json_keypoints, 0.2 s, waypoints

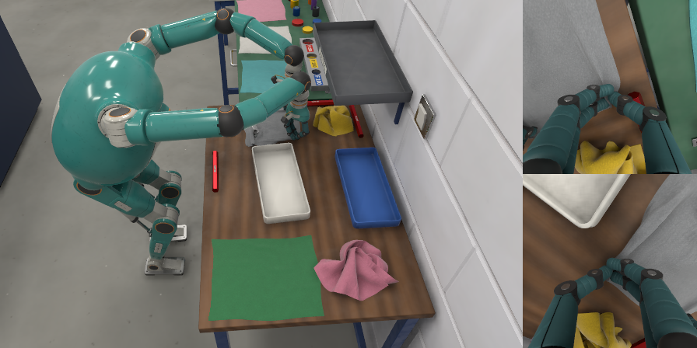R 645 -85 18, 0 -1 -100, -71 70 -1, 0, tips 0 -5 143, 12 4 145, -12 7 146. L 641 80 17, 0 0 -100, 46 89 0, 0, tips 0 6 143, 12 -3 144, -12 -6 146. Base. Camera 460 -1210 1045, 3 68 -74, 100 -6 -1
{"right": {"points": [644.6, -84.7, 137.8, 652.2, -92.4, 17.9, 637.9, -78.4, 17.7], "thumb": [0.0, -5.2, 143.2], "index": [11.5, 3.8, 144.6], "middle": [-11.5, 7.1, 145.6]}, "left": {"points": [641.8, 79.8, 136.8, 645.9, 89.0, 16.8, 636.7, 71.3, 16.8], "thumb": [0.0, 5.9, 143.4], "index": [11.5, -2.7, 144.4], "middle": [-11.5, -6.4, 145.6]}, "base": [0.0, 0.0, 0.000]}

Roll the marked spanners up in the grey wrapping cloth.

{"right": {"points": [647.5, -86.8, 136.8, 658.6, -98.0, 16.9, 637.3, -77.2, 16.7], "thumb": [0.0, -13.9, 145.0], "index": [11.5, 13.6, 146.1], "middle": [-11.5, 12.8, 146.5]}, "left": {"points": [642.9, 82.8, 135.8, 649.5, 96.6, 15.8, 635.5, 69.5, 15.8], "thumb": [0.0, 14.6, 145.3], "index": [11.5, -13.6, 146.8], "middle": [-11.5, -13.2, 146.6]}}
